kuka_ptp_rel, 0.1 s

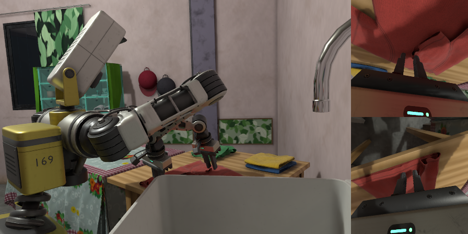R joints 115 23 -124 128 -104 49 -74, 351 -33 30, 24 20 -95, -7 98 19, 18. L joints 90 -16 -104 33 83 -70 57, 613 -73 37, 37 3 -93, -7 100 0, 22. Torso joints 235. Base. Camera -309 -838 400, 68 72 -12, 72 -69 -5

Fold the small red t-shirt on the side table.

R: PTP_REL {A1 0.55, A2 -0.70, A3 -0.01, A4 0.23, A5 0.37, A6 1.37, A7 0.74}
R: GRIP(20.8)
L: PTP_REL {A1 0.62, A2 0.77, A3 -0.21, A4 2.06, A5 -0.61, A6 -0.04, A7 1.90}
